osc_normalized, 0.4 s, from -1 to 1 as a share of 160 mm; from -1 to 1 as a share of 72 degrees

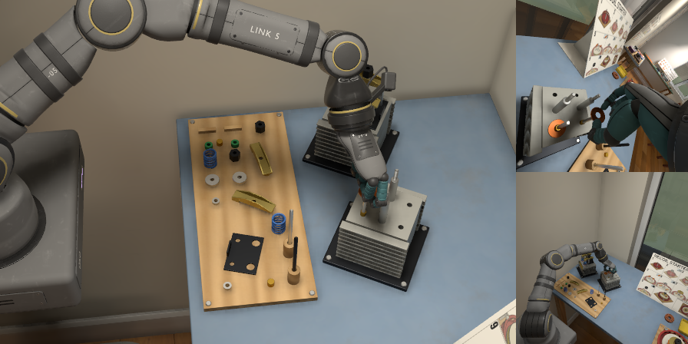R 602 -10 142, 0 0 -100, 20 -98 0, 12, tips 14 21 91, 14 56 92, 5 37 55. Base. Camera 355 -720 1071, 8 64 -77, 99 -12 0

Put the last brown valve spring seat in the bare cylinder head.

[-0.012, -0.006, -0.022, 0.011, -0.054, 0.000, 1.00, 0.000, 0.000, 0.000, 0.000, 0.000, 0.000, 0.000, 0.000, 0.000, 0.000, 0.000, 0.000]
